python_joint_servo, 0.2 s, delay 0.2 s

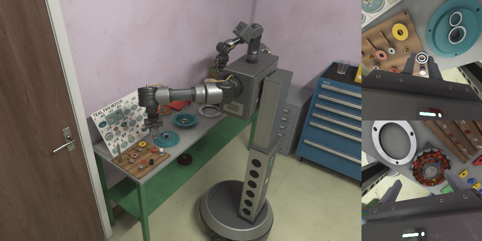R joints 110 54 -123 125 -70 1 -70, 419 -361 184, 0 0 -100, 73 -68 0, 110. L joints 93 48 -118 105 -65 -5 -72, 475 362 92, 0 1 -100, -61 -79 0, 31. Torso joints 804. Base. Camera -494 1378 1121, 50 -67 -55, -80 -60 0
right.servo_j([1.925, 0.934, -2.152, 2.173, -1.215, 0.012, -1.215])
right.gripper.move(0.110)
left.servo_j([1.622, 0.839, -2.062, 1.836, -1.130, -0.084, -1.258])
left.gripper.move(0.031)
torso.move(0.804)
base.move(0.000, 0.000, 0.000)

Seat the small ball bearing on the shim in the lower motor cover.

right.servo_j([1.922, 0.934, -2.152, 2.172, -1.213, 0.009, -1.216])
left.servo_j([1.589, 0.611, -2.031, 1.858, -1.137, -0.109, -1.010])
left.gripper.move(0.026)
torso.move(0.805)
